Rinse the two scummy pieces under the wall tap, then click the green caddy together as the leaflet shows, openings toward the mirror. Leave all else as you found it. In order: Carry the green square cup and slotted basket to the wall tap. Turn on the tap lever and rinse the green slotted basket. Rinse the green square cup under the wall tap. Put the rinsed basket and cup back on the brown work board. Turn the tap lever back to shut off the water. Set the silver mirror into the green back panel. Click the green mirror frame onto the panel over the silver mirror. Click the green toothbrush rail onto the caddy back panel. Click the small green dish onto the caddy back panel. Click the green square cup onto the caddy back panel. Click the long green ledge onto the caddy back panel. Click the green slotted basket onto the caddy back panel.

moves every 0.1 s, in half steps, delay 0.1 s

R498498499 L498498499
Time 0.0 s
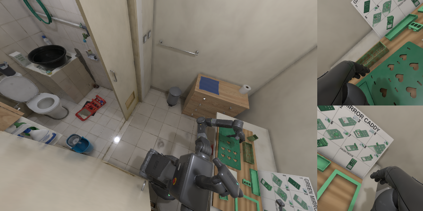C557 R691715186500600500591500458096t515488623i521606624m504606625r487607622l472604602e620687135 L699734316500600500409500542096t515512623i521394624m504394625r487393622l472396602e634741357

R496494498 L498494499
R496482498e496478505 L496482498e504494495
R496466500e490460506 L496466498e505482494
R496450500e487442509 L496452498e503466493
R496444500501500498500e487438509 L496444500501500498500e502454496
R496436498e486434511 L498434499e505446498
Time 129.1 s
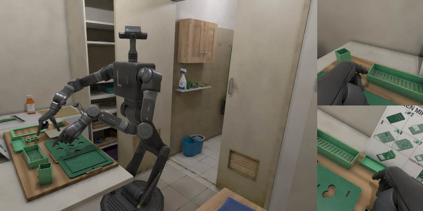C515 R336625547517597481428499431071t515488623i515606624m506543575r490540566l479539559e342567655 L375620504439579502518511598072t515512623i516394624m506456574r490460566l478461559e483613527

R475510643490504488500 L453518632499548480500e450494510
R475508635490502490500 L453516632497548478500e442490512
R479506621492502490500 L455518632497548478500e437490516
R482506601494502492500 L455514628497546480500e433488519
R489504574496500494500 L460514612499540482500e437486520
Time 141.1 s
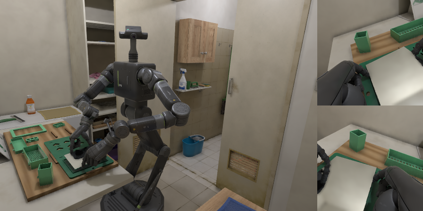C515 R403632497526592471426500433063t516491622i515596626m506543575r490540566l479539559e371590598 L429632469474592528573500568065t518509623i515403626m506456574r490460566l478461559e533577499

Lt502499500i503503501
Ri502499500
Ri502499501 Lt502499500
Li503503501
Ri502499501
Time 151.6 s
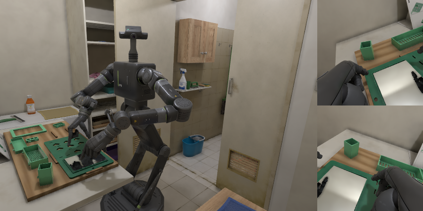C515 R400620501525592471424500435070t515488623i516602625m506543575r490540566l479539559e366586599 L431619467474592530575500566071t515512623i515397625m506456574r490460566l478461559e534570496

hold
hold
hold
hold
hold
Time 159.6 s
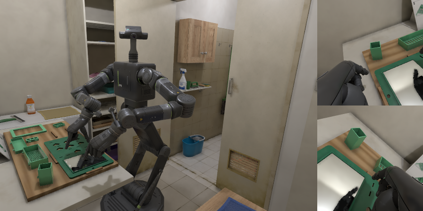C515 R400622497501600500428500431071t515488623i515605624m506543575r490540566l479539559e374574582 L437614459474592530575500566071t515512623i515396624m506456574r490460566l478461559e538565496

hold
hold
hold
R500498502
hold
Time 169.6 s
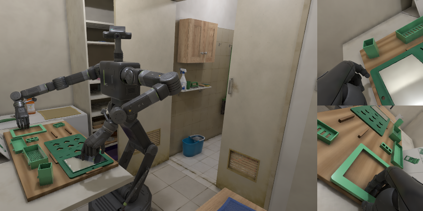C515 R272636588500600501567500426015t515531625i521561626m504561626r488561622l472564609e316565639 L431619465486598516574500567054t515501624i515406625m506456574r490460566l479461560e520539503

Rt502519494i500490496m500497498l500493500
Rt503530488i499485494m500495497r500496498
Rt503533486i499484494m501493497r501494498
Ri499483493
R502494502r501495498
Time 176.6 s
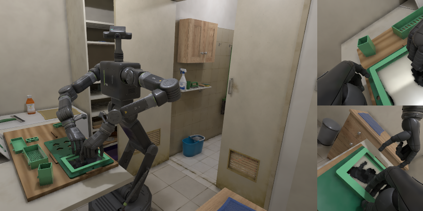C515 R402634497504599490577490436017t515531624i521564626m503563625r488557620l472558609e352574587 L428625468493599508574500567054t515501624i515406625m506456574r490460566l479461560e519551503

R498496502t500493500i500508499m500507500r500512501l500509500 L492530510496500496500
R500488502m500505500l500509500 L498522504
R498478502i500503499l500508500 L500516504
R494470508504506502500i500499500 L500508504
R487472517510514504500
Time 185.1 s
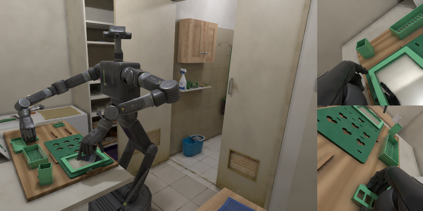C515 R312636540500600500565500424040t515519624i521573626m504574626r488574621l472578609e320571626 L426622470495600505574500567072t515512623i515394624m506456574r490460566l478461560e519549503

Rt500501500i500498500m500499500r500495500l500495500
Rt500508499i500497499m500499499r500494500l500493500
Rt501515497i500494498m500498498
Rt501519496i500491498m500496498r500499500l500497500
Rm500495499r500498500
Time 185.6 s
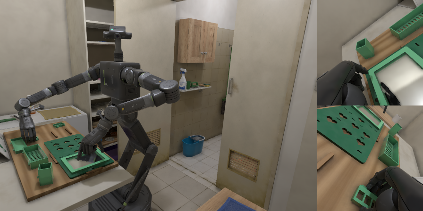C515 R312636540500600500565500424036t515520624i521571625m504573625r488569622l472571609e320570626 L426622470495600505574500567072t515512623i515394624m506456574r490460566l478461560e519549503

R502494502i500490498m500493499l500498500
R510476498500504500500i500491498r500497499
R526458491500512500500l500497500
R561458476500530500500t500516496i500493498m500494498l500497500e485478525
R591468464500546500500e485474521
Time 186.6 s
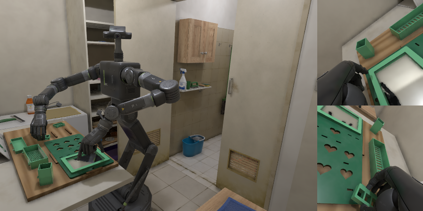C515 R341627528500600501522501402032t516523624i521569625m504572625r488567621l472567609e320570625 L427622470495600505574500567072t515512623i515394624m506456574r490460566l478461560e519549503

R600490458498554500500
R573502469498540500500
R547514480498526500500
R520518493t499515497i500491498m501493498
R506510500500504500500
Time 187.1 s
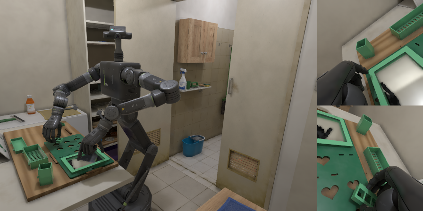C515 R360628519500600500488500401032t516524624i521569625m504572625r488567621l472567609e328578615 L427622470495600505574500567072t515512623i515394624m506456574r490460566l478461560e519549503

hold
hold
hold
hold
hold
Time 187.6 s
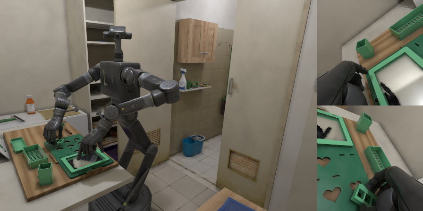C515 R361629519500600500487500401032t515523624i521568625m504572625r488567621l472567609e329578615 L426621470495600505574500567072t515512623i515394624m506456574r490460566l478461560e519549503

hold
hold
hold
hold
hold
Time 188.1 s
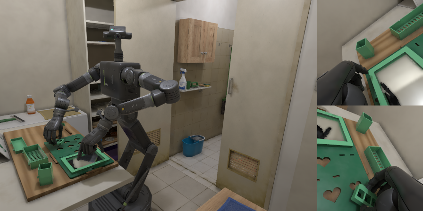C515 R361629519500600500487500401032t515523624i521568625m504572625r488567621l472567609e329578615 L426622470495600505574500567072t515512623i515394624m506456574r490460566l478461560e519549503

hold
hold
hold
hold
hold
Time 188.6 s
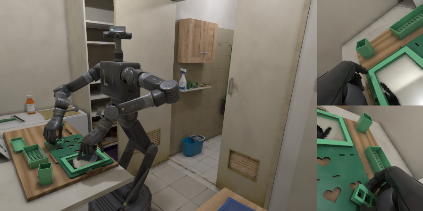C515 R361629519500600500487500401032t515523624i521568625m504572625r488567621l472567609e329578615 L426622470495600505574500567072t515512623i515394624m506456574r490460566l478461560e519549503

hold
hold
hold
R500502502496502504500
R500508502490504508500
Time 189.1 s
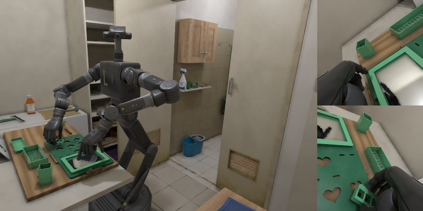C515 R361629519500600500487500401032t515523624i521568625m504572625r488567621l472567609e329578615 L426622470495600505574500567072t515512623i515394624m506456574r490460566l478461560e519549503

R500514504485504515500
R498516504483504517500
R500516504486504513500
R500514502492502506500
R500512502
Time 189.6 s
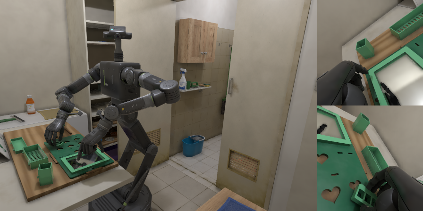C515 R360632519489599489484488402032t515523624i521568625m504572625r488567621l472567609e331583618 L426621470495600505574500567072t515512623i515394624m506456574r490460566l478461560e519549503

R498508502
R500504502
hold
hold
hold
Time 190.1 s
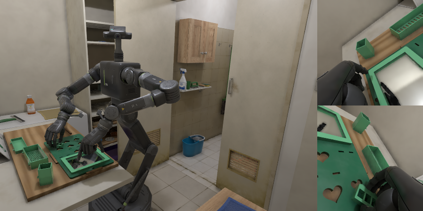C515 R360634519489599489485487402032t515523624i521568625m504572626r488567621l472567609e331584618 L427621470495600505574500567072t515512623i515394624m506456574r490460566l478461560e519549503

hold
hold
Rt501508499i500496500m500496499 Lt501490502i500510502
Rt499500500i500499500m500499500
Rt500499500i500501500m500501500r500501500l500501500 Lt500491501i500508501
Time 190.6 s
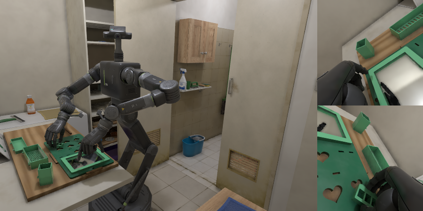C515 R360634519489599489485487402032t515523624i521569626m504572626r488567621l472567609e331584618 L427621470495600505574500567064t515507624i515400625m506456574r490460566l478461560e519549503

Rt500498500i500501500m500502500r500502500l500502500 Lt500495501i500504501
Rt500497500i500502500m500503500r500503500l500503500 Lt500484501i500515501m500500498r500500498l501500498
Rt500496500i500502500m500503500r500504500l500504500 Lt500497500i500503500m500500499r500500499l501500500
Rt500492500i500508499m500505499r500509500l500511500 Lt500486500i500513500m500500498r500500498l500500498
Rt501491501i500507500r500509501l500512500 Lt500508499i500492499m500500501r500500501l500500501
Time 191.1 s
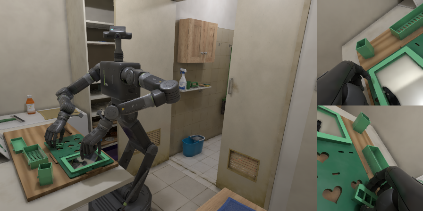C515 R360634519489599489485487402037t514521624i521572626m504575626r488570621l472570609e331584618 L427621470495600505574500567043t515493625i515414627m506456573r490460565l479461559e519549503

Rt501490501
hold
Rt501492500
hold
Rt501493500
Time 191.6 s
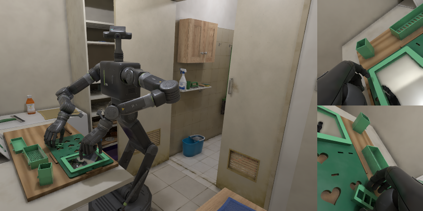C515 R360633519489599489485487402048t515515624i521579626m504579625r488579622l472582609e331584618 L427621470495600505574500567054t515500625i515406626m506456574r490460566l479461560e519549503

hold
L488498512496504498500
Rt500496501 L469498529488510496500
Rt500497501 L444500552480520493500
L423502571472528491500
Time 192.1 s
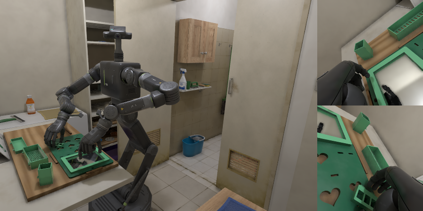C515 R360633519489599489485487402052t515512624i521579626m504579625r488579622l472582609e331584618 L424622472496600502576501565055t515501625i515406626m506456574r490460566l479461560e519552503

R498492504t500498500 L407502586466534489500
R498468504t500499500e490482496 L398502594462536489500
R489438516500492500500t500501500e472462509 L394500598460538490500
R476420541502478498500t500503500e449440536 L394500598458538490500
R457422572508462496500t500503500 L394502600457538488500
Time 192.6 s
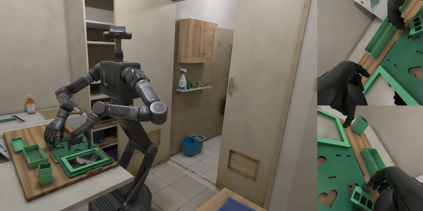C515 R359626521489599489487488402052t515512625i521579626m504579625r488579622l472582609e326577621 L401622492502596472592509538055t515501625i515406626m506456574r490460566l479461560e497585505

R442434596510448496500t500503500 L396502600459538488500
R432444611512440496500 L396504600459538488500
R430450615512438494500 L398504598460538490500e381546529
R436452607512442494500 L406504594462536489500e387534528
R444456594510448494500 L419502581466532491500e401522528
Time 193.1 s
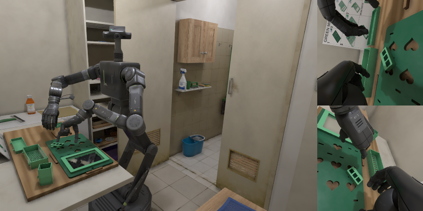C515 R345612544496600495530496405049t515515625i521579626m504579625r488579622l472582609e313558645 L375623514498581441600506505055t515501625i515406626m506456574r490460566l479461560e468600512

R455464576508456496500 L434504565474526493500e421514525
R466470557506466496500 L452502548480520495500
R479480537506478498500 L469502529488512496500
L487500515494506498500
R500496504
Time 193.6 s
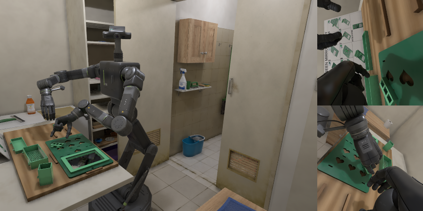C515 R335606559500600499556499417049t515515625i521579626m504579625r488579622l472582609e312554654 L361624526491569428599500487055t515501625i515406626m506456574r490460566l479461560e454602516

hold
hold
hold
hold
R504500500 L506500498
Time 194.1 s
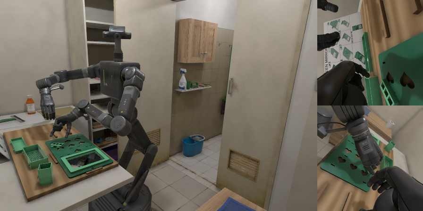C515 R335605559500600500556500417049t515515625i521579626m504579625r488579622l472582609e312554654 L361624526491569428599500486055t515501625i515406626m506456574r490460566l479461560e454602516

hold
hold
R504498500
hold
hold
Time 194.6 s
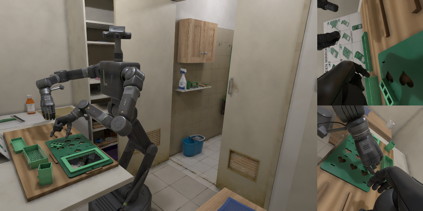C515 R336606559500600500556500417049t515515625i521579626m504579625r488579622l472582609e312554654 L361624525490569428599500486055t515501625i515406626m506456574r490460566l479461560e455602516

L502508498
L502518494
L502530490502498502500
L502536488
L502538488
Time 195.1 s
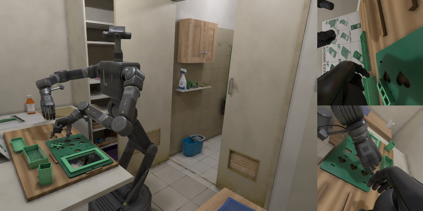C515 R336606559500600500556500417049t515515625i521579626m504579625r488579622l472582609e312554654 L361628524491570429599500487055t515501625i515406626m506456574r490460566l479461560e457603516

L502532490
L502524492
L502516494
L502508498
hold
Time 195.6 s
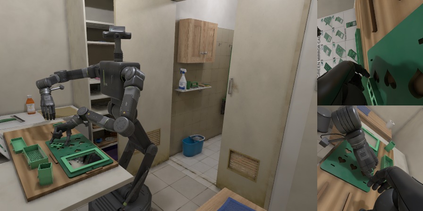C515 R336606559500600500556500417049t515515625i521579626m504579625r488579622l472582609e312554654 L361635522491570429599500487055t515501625i515406626m506456574r490460566l479461560e459604517

hold
hold
L502498500t500498500i500502500
Lt500496500i500504500
Lt500496500i500504500
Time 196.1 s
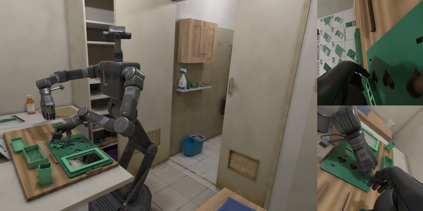C515 R336606559500600500556500417049t515515625i521579626m504579625r488579622l472582609e312554654 L361635522491570429599501487054t515500625i515406626m506456574r490460566l479461560e459604517

Lt500496500i500504500
Lt500496500i500504500
Lt500496500i500504500
Lt500496500i500504500
Lt500496500i500504500
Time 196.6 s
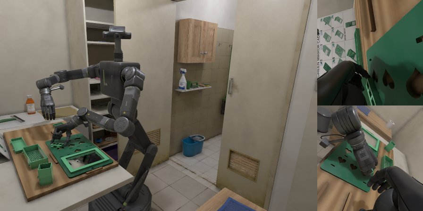C515 R336606559500600500556500417049t515515625i521579626m504579625r488579622l472582609e312554654 L361635522491570429599500487044t515494624i515414626m506456574r490460566l479461560e459604517

Lt500496500i500504500
Lt500501500i500501500
Lt501487499i501514499m500500499r500500499l500500499
Lt502472496i502527495m500500497r500500497l500500497
Lt503461492i503536491
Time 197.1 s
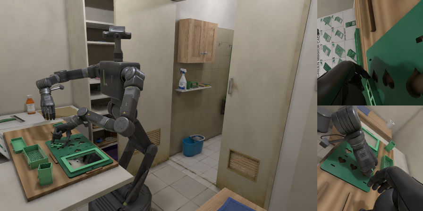C515 R336606559500600500556500417049t515515625i521579626m504579625r488579622l472582609e312554654 L361635522491570429599501487040t515491624i515417625m506456573r490460565l479461559e459604517

Lm500500497r500500497l501500497
L502494500t503460491i504537490m500500497r500500497l501499498
L504476498504498502500m500500497r500500497l501499498
L508456492510494504500m500500497r500500497l500500498
L515454479526488507500
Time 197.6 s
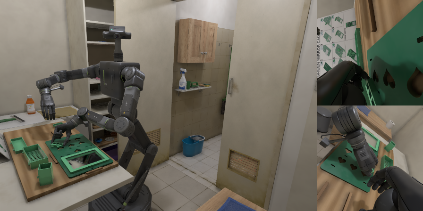C515 R336606559500600500556500417049t515515625i521579626m504579625r488579622l472582609e312554654 L361633522491571430599501488038t515490625i513418625m506456568r490460561l479460555e459603516

L525464467543482512500m500500497r500499497l500500498e533482475
L530476457553478516500
L534480455557476518500t502461490i506538490m500500497l500499498
L534484453559474518500m500499498r499499499
L534484453561474518500
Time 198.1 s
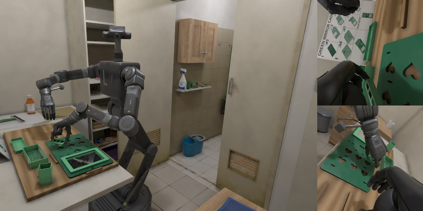C515 R336606559500600500556500417049t515515625i521579626m504579625r488579622l472582609e312554654 L366627515491589455599512504038t515490625i514418625m506456565r491459557l479460552e467600511

L534486453561474518500
L534486453559476516500t501461491m500499499r500499499l500499499
L534486453559476518500
L534488455559476518500
L534490455559474518500
